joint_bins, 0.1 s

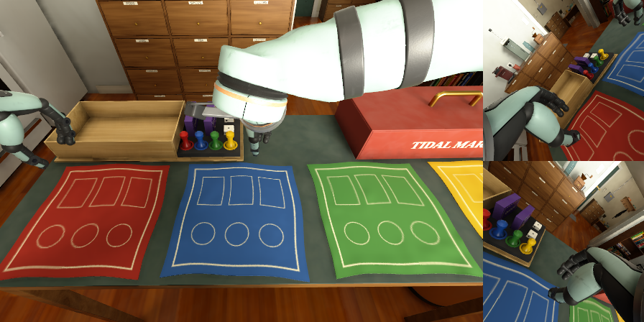R joints 140 43 -105 105 -126 92 -97, 564 -36 114, 1 1 -100, 94 -34 0, 25, tips 13 20 105, 18 58 106, 4 58 106. L joints 64 98 -15 128 115 -92 73, 487 274 175, 1 0 -100, -98 17 -1, 35, tips 12 -15 104, 18 -63 106, 3 -63 105. Torso joints 94. Base. Head 0 28. Camera 257 -5 404, 67 0 -74, 0 -100 0

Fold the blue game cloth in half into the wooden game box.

129 129 128 130 128 128 129 80 128 128 128 128 128 128 128 128 128 130 128 128 129 129 127 130 111 128 128 128 128 128 128 128 128 128 128 128 128 128 128 128
